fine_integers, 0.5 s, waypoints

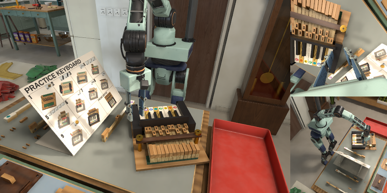R 622 58 137, 1 -1 -100, 85 -53 2, 44. Base. Camera 1150 294 579, -79 -30 -54, -35 94 0
62242,5806,13670,27301,15194,104,4361,0,0,0

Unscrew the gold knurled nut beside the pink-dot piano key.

57738,3782,11588,30468,7842,159,5182,4,-6,-2
